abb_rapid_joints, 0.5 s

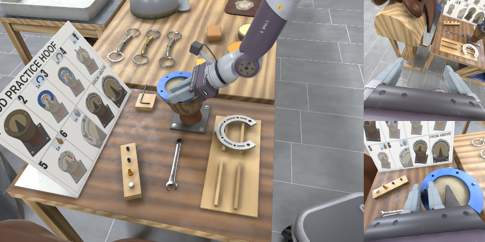R joints 10 66 17 77 -157 37 -10, 649 -348 147, 73 -37 -57, -44 -90 2, 21. L joints 28 -9 53 133 128 46 3, 358 202 297, 69 -28 -67, -37 -93 0, 94. Torso joints 865. Base. Camera 776 242 699, -16 -66 -74, -96 29 -5
T_ROB_R: MoveAbsJ [10.2,65.7,17.2,77.4,-156.8,36.7,-10.3], vmax, fine, tool0;
T_ROB_R: g_MoveTo 20.9;
T_ROB_L: MoveAbsJ [28.0,-8.6,52.6,132.8,127.8,46.2,3.3], vmax, fine, tool0;
T_ROB_L: g_MoveTo 94.0;
Set_torso [864.9];
Set_base [0.0,0.0,0.0];

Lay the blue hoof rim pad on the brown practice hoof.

T_ROB_R: MoveAbsJ [10.0,66.6,17.1,76.6,-156.0,36.9,-10.6], vmax, fine, tool0;
T_ROB_R: g_MoveTo 0.0;
T_ROB_L: MoveAbsJ [27.9,-8.5,52.6,132.8,127.8,46.2,3.4], vmax, fine, tool0;
Set_base [0.1,0.2,0.0];
